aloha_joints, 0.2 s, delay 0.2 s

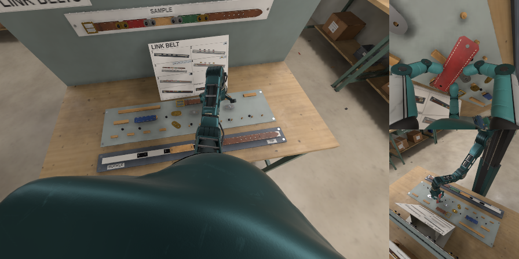R joints -11 38 73 -17 -93 -131, 576 105 45, -18 22 -96, -74 61 28, 41, tips 0 -32 137, 24 14 135, -24 14 135. Torso joints 695. Base. Head 19 62. Camera 91 21 713, 44 15 -89, 33 -95 0
[-0.197, 0.662, 1.281, -0.288, -1.632, -2.292, 0.28, 0.000, -0.032, 0.137, 0.024, 0.014, 0.135, -0.024, 0.014, 0.135, 0.695, 0.000, 0.000, 0.000, 0.332, 1.089]

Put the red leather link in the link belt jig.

[-0.324, 0.399, 1.740, -0.255, -1.659, -2.427, 0.18, 0.000, -0.029, 0.135, 0.021, 0.013, 0.134, -0.021, 0.013, 0.134, 0.695, 0.000, 0.000, 0.000, 0.329, 1.089]
